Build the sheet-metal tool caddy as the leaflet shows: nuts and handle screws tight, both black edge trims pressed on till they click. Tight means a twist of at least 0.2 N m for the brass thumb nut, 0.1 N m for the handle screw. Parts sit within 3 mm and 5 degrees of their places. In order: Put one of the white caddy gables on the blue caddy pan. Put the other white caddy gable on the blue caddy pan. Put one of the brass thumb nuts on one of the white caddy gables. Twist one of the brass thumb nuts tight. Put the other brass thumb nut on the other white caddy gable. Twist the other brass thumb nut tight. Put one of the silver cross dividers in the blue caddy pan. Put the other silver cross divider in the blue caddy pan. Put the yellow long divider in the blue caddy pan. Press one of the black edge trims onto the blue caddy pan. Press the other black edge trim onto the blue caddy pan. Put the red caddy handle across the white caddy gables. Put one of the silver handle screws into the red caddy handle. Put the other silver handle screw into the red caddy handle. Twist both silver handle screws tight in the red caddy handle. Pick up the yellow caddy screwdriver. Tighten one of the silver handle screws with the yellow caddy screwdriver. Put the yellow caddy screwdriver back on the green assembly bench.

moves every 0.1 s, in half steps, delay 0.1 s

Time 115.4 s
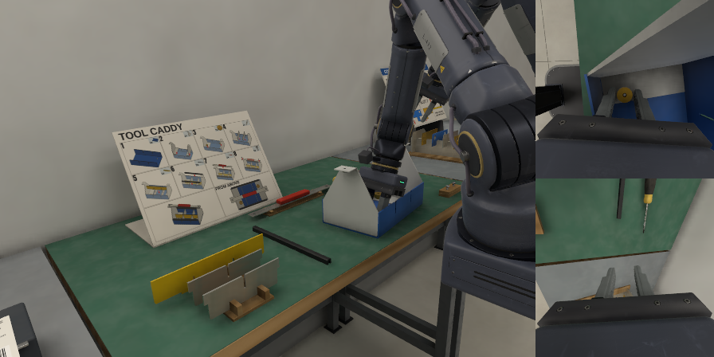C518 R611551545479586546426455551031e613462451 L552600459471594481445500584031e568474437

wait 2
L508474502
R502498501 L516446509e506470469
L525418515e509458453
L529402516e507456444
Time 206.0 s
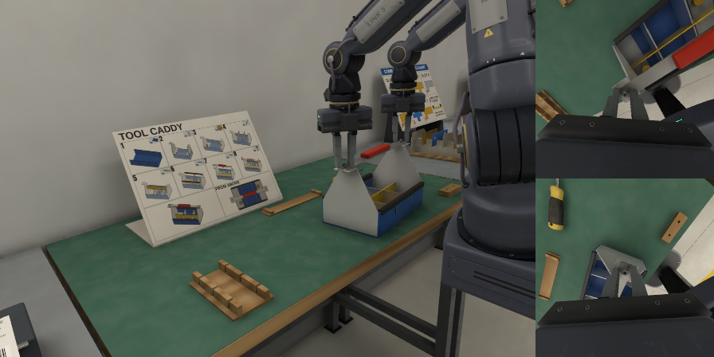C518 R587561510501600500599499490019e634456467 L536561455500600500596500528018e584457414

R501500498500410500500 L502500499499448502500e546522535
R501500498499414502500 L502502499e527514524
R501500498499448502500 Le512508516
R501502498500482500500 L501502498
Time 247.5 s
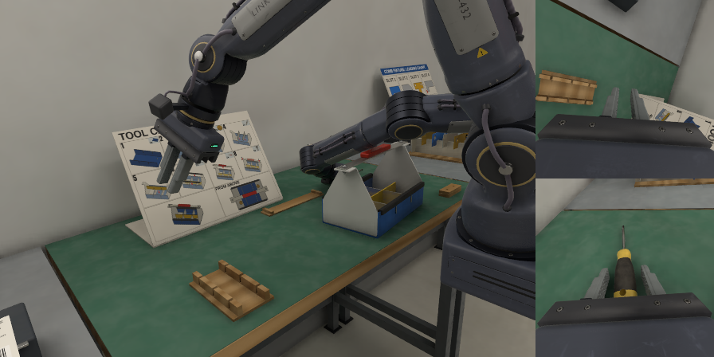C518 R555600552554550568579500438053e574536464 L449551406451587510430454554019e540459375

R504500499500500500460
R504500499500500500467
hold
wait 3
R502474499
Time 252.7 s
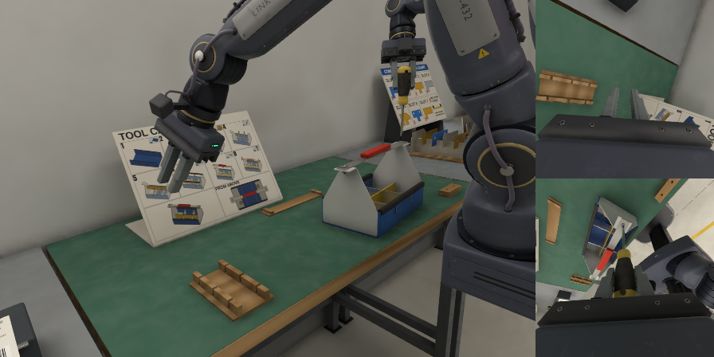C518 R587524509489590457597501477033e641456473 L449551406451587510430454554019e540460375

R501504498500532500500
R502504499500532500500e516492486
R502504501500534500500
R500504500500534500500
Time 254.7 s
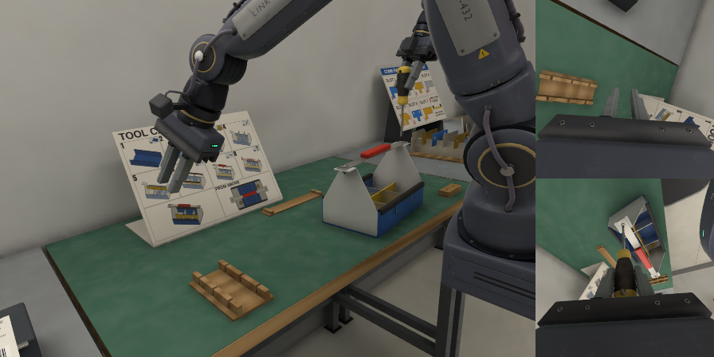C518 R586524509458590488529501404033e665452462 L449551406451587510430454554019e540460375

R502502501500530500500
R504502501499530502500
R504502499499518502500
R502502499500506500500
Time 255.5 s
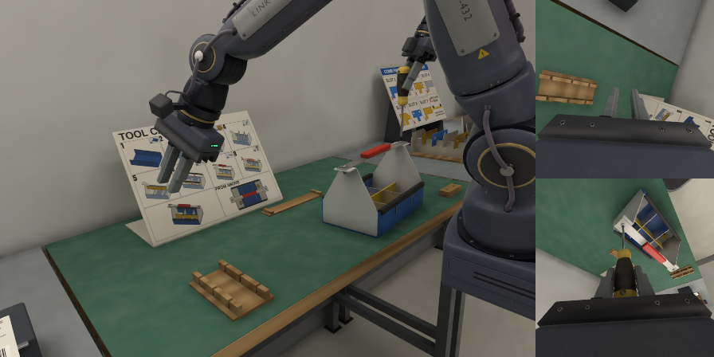C518 R586525509456590498506501400033e671452462 L449551406451587510430454554019e540460375

R504504501500538500500
R504504501500538500500
R504504501500540500500
R504504501500540500500
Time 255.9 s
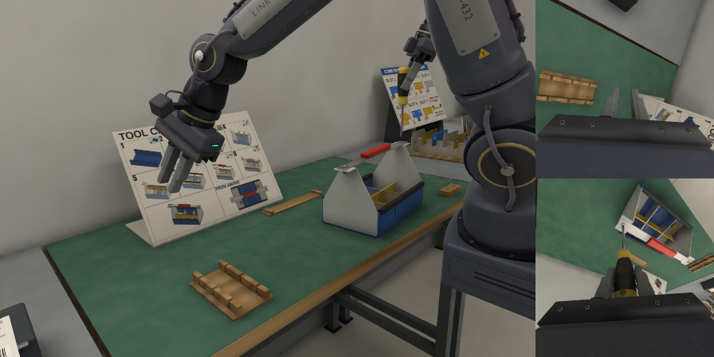C518 R586525510457590510479502402033e676454462 L449551406451587510430454554019e540460375

R504504501500540500500
R504504501500538500500
R504504501500524500500
hold
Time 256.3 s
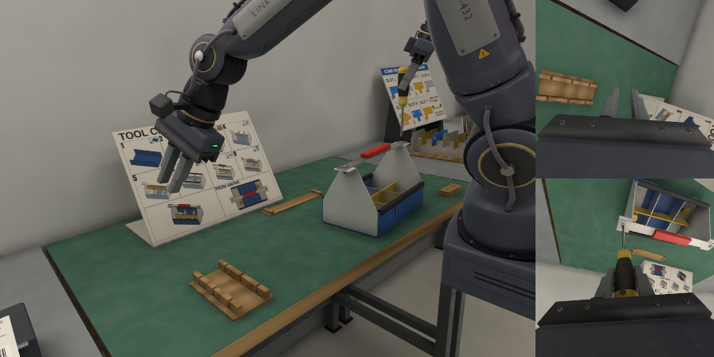C518 R586525510461590521455502411033e677454463 L449551406451587510430454554019e540460375

hold
R502502499498492499500
R502500499500482500500
R503496497500486500500
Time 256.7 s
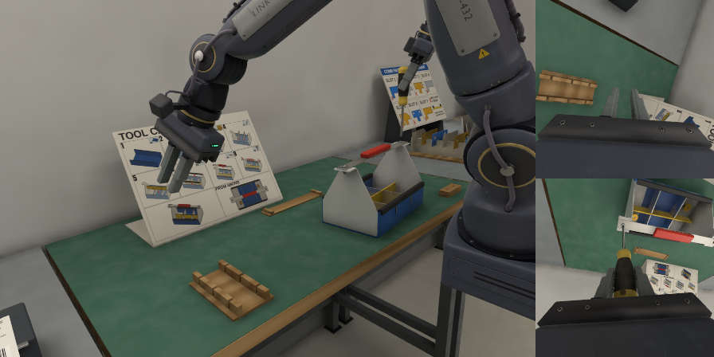C518 R586525510460590520458501409033e677454463 L449551406451587510430454554019e540460375

R502490499
R502472499
R500458494500498500500
R485460477501490498500
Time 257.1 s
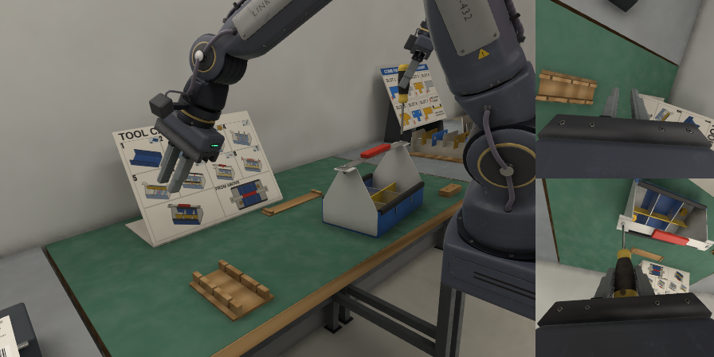C518 R586521510459590518462501408033e678455463 L449551406451587510430454554019e540460375

R467468460499482498500
R446480438499472496500
R434488422499466496500e436482468
R427492416499462498500
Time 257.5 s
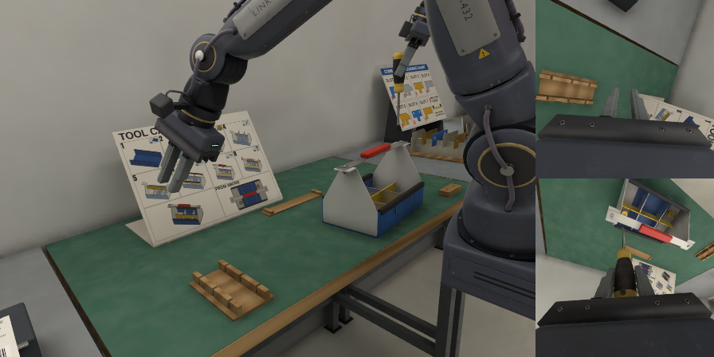C518 R576515499460591511478502402033e669452459 L449551406451587510430454554019e540460375

R424492411498460499500
R424494411498460499500
R428494414499460502500
R426496414499460502500
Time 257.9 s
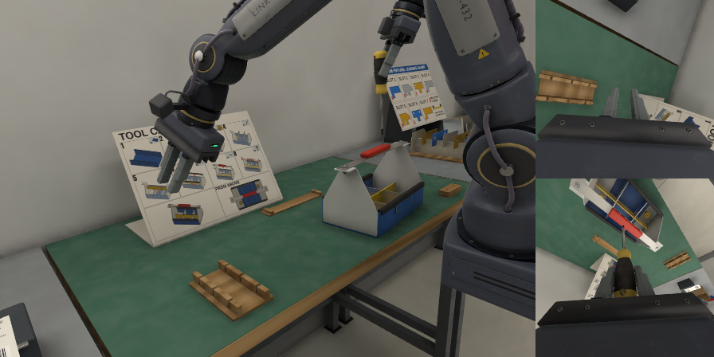C518 R559514480460592497508501400033e654450454 L449551406451587510430454554019e540460375

R428496414497462503500
R428500414497462505500e432506482
R432504420498464506500
R450516441498472506500
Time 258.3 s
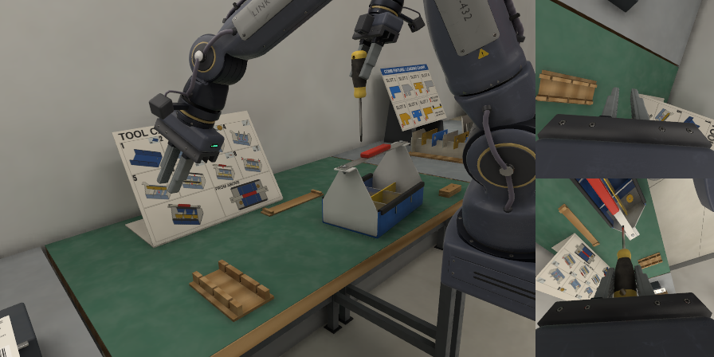C518 R542514462461591484537500407033e639451450 L449551406451587510430454554019e540459375

R467528462498482506500
R482536481
R494538492
R501522498
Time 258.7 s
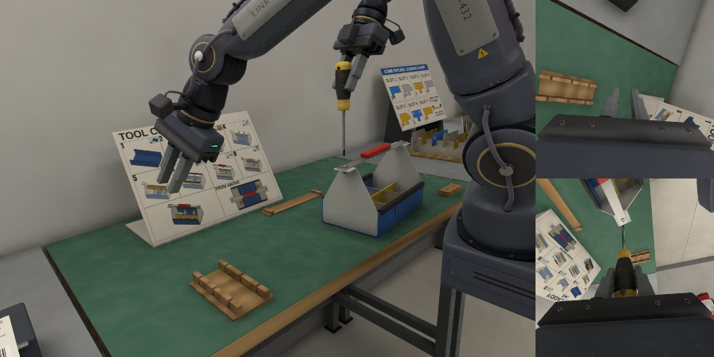C518 R534521454460589479547500412033e633453450 L449551406451587510430454554019e540459375

hold
R504498501
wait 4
R504498501
hold
R504498501
hold
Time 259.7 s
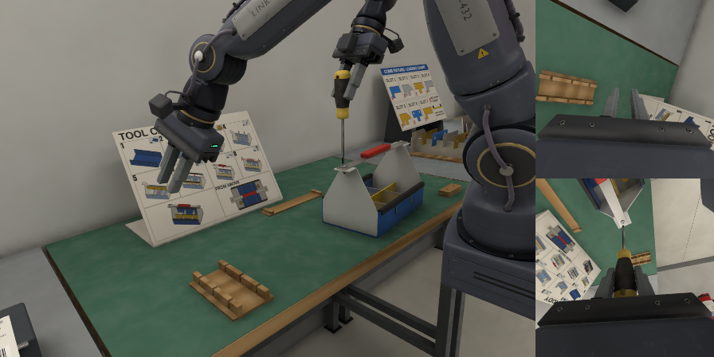C518 R534523455460589480547501412033e633453450 L449551406451587510430454554019e540459375

hold
R506502502
R510506503
R508506502
R506506500
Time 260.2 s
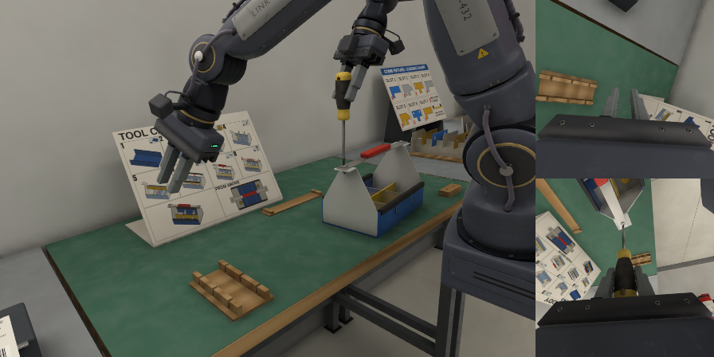C518 R535524455460589480547501412033e633453451 L449551406451587510430454554019e540459375

R504506499
R502506501
R502508501
hold
hold
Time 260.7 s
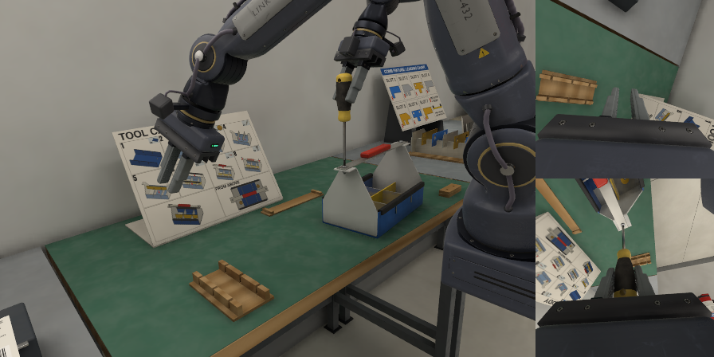C518 R535524455460589479547500412033e633453451 L449551406451587510430454554019e540459375

R502506499
R502504499
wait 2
R502504501500514500500
R502504501500528500500
R504504501502532501500
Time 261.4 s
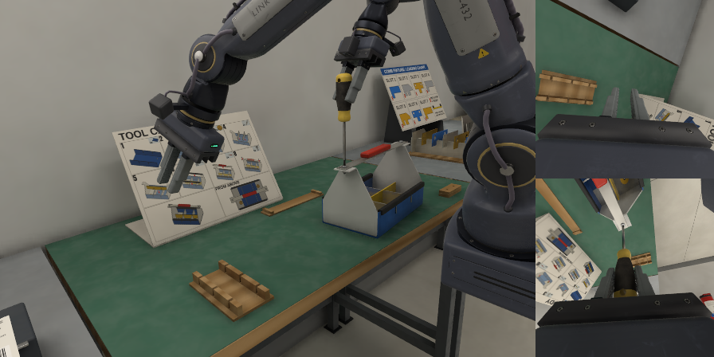C518 R535524455459589482540500409033e634452449 L449551406451587510430454554019e540459375

R504504501502534501500e505498466
R504504501500534500500
R502504501500532500500
R502504501500532500500
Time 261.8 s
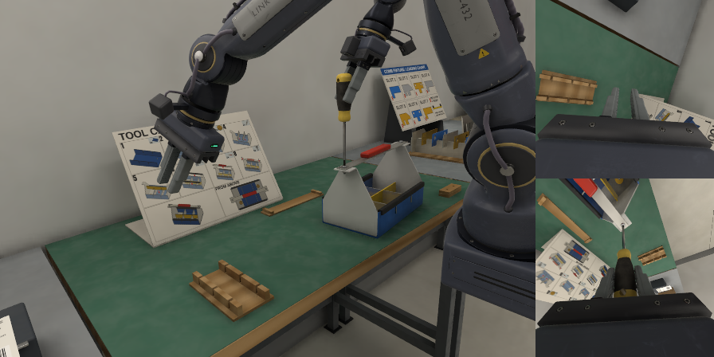C518 R535524455456589493517501401033e635452442 L449551406451587510430454554019e540460375

R504504501500534500500
R504502501500534500500
R504502501500534500500
R502502501500534500500
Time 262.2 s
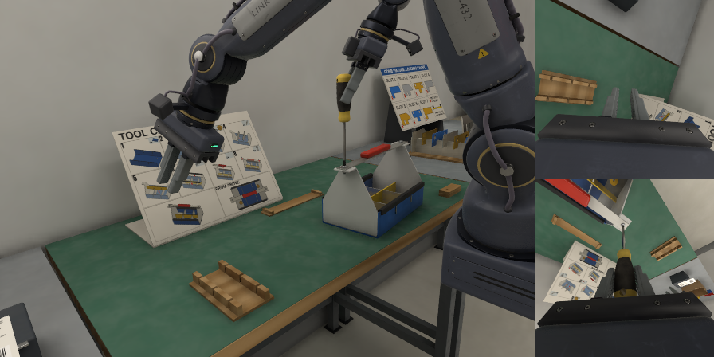C518 R535525455455589504492500400033e635452435 L449551406451587510430454554019e540459375

R504502501500534500500
R504502501500534500500e488512451
R504502501500532500500
R502502499500522500500
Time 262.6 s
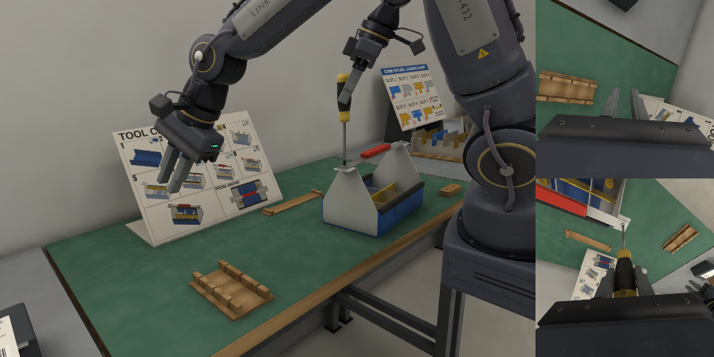C518 R535525456458589514469500405033e634454427 L449551406451587510430454554019e540459375

R502502499500510500500
hold
hold
R504502499500492500500
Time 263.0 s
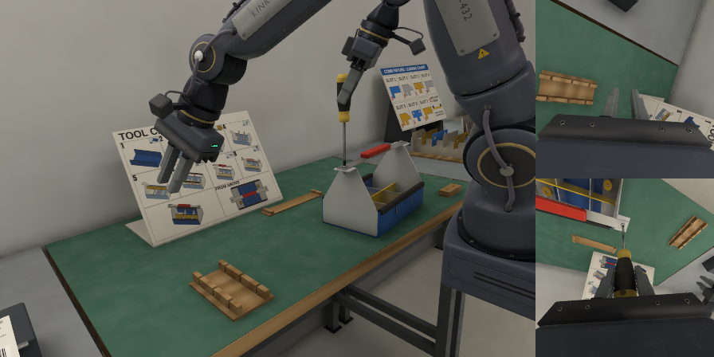C518 R535525456459590517464501407033e633455425 L449551406451587510430454554019e540459375

R504500499500482500500
R504496501500484500500
R504490501
R504470501
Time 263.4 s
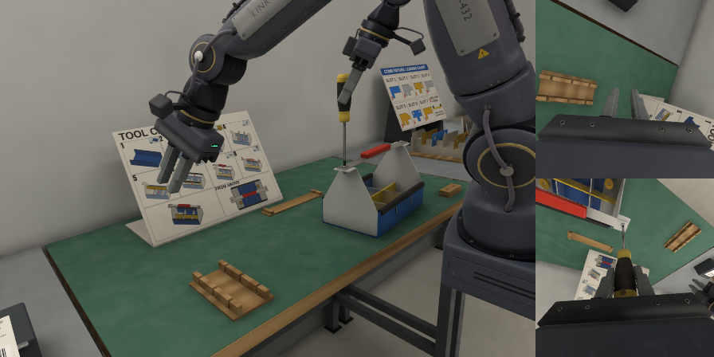C518 R535524456457590513473501404033e634454429 L449551406451587510430454554019e540460375

R507454504501500498500
R520454520506496493500
R534464542512490487500
R547478571518484478500
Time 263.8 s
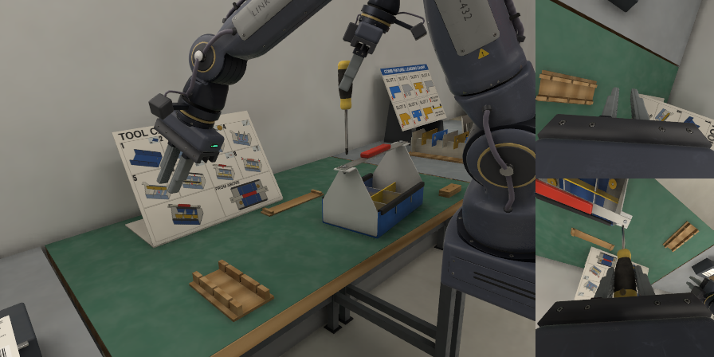C518 R538516459460591515475505403033e637453431 L449551406451587510430454554019e540459375

R555492596524480471500
R550508607527480468500e476504519
R543522611526478466500e460510516
R533536610524478465500
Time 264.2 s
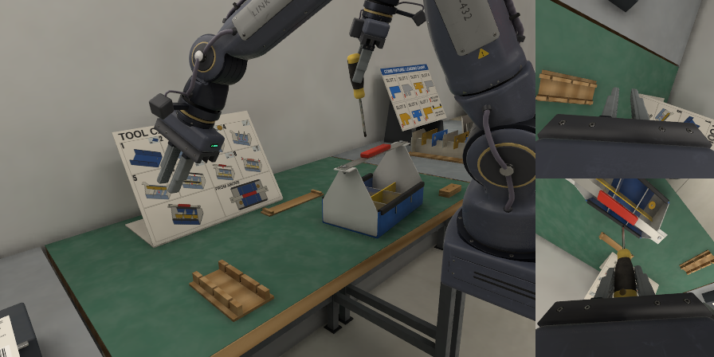C518 R548516480478594526493525404033e633453437 L449551406451587510430454554019e540460375

R527546609522478464500
R522556605522478464500
R517562600521478462500
R514568595519478462500
